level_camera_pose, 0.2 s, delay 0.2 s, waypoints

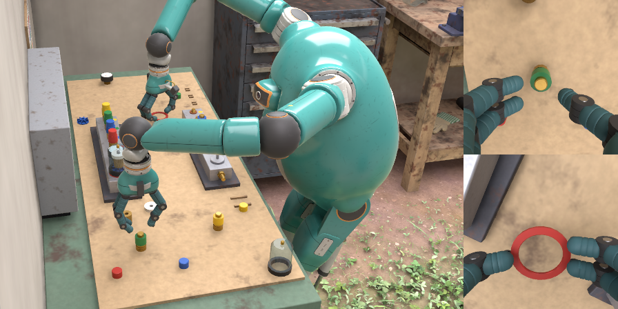R -184 914 1716, 0 100 0, -65 0 -76, 46, tips 0 -33 130, 12 30 130, -12 31 131. L -171 886 1144, 0 100 0, 96 0 26, 34, tips 0 26 145, 12 -25 147, -12 -25 147. Base. Camera 973, 2 52 85, 100 -5 0
R454729679500600500435500424046t500500500i500500500m500500500 L457722536500600500596500526034t500500500i500500500m500500500 B500500500

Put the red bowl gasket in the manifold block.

R470716658499600500422500438043t500502500i500499500m500499500 L457722536500600500596500526033t500499500i500501500
